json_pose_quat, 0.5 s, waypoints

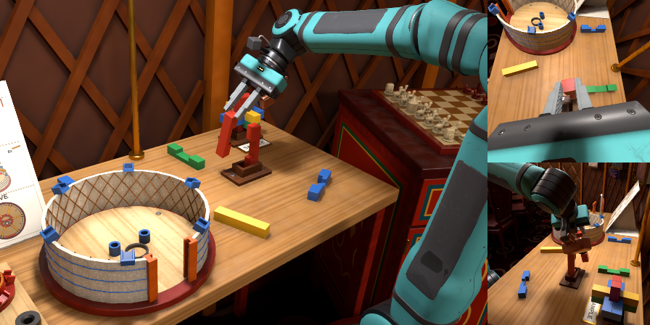R 539 -62 179, 26 64 -72, 96 -12 25, 23. Camera -9 820 611, 44 -76 -48, -84 -53 7
{"arm": {"position": [0.539, -0.062, 0.179], "rotation": [0.149, -0.664, -0.648, -0.342], "gripper": 0.023}}

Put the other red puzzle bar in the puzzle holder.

{"arm": {"position": [0.518, -0.088, 0.167], "rotation": [0.196, -0.733, -0.570, -0.316], "gripper": 0.000}}
